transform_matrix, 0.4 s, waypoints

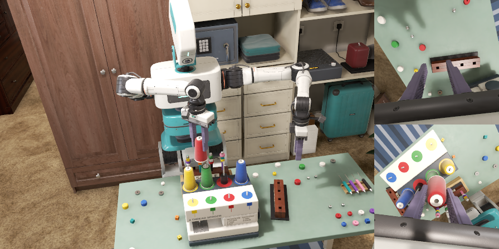R 467 2 400, 0 -1 -100, -71 -70 1, 43. L 400 447 232, 0 0 -100, 96 -27 0, 46. Base. Camera 1663 -105 1270, -84 5 -54, 11 99 -9
right matrix: 0.704 -0.710 -0.003 0.467 -0.710 -0.704 -0.005 0.002 0.001 0.006 -1.000 0.400; gripper: 0.043
left matrix: 0.267 0.964 0.003 0.400 0.964 -0.267 -0.001 0.447 0.000 0.003 -1.000 0.232; gripper: 0.046
base: 0.000 0.000 0.000

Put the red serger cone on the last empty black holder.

right matrix: 0.705 -0.710 0.003 0.471 -0.710 -0.705 0.000 0.087 0.002 -0.002 -1.000 0.393; gripper: 0.036
left matrix: 0.269 0.963 0.002 0.400 0.963 -0.269 -0.002 0.447 -0.001 0.003 -1.000 0.232
